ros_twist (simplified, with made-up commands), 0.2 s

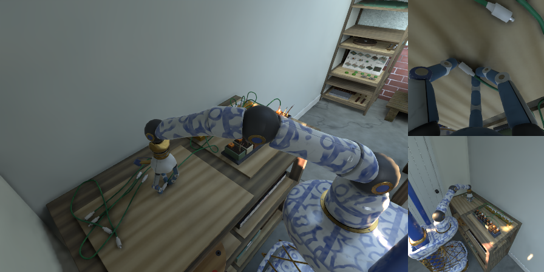R 600 299 868, 1 -1 -100, 30 -95 1, 27, tips 0 -47 146, 7 4 147, -8 4 147. Base. Camera 99 584 1537, 55 -55 -63, -72 -69 -3

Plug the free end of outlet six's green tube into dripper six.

twist: {linear: {x: 0.000, y: 0.000, z: 0.000}, angular: {x: 0.00, y: 0.00, z: 0.00}}
gripper: {position: 0.026}
thumb: {thumb_x: 0.000, thumb_y: 0.000, thumb_z: 0.000}
index: {index_x: 0.000, index_y: 0.000, index_z: 0.000}
middle: {middle_x: 0.000, middle_y: 0.000, middle_z: 0.000}
cmd_vel: {linear: {x: 0.000, y: 0.000}, angular: {z: 0.00}}
